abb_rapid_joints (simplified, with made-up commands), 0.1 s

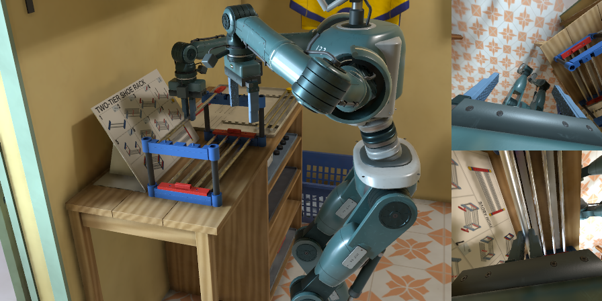R joints 85 25 -81 80 84 -96 -23, 527 -111 180, 0 -1 -100, -98 22 0, 11. L joints 146 70 -114 127 -57 103 -95, 300 279 352, -1 0 -100, 48 -88 0, 110. Torso joints 381. Base. Camera 146 1434 784, 16 -89 -42, -99 -15 -5
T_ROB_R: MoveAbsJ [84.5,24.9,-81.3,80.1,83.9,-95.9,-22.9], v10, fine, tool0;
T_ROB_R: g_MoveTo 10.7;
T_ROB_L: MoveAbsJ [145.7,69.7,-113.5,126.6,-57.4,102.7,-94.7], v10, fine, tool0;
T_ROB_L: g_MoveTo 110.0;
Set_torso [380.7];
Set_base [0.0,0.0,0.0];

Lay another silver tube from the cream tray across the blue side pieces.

T_ROB_R: MoveAbsJ [84.3,25.1,-81.2,80.3,83.8,-95.4,-22.9], v20, fine, tool0;
T_ROB_R: g_MoveTo 0.4;
